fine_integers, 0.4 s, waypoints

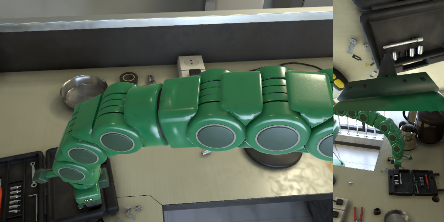R 363 770 31, 17 3 -99, 97 18 17, 0. Camera -129 637 759, 73 -6 -68, -8 -100 0
36308,76992,3138,19311,23224,1962,0

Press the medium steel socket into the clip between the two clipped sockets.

37326,75040,6991,19208,23422,1944,3000
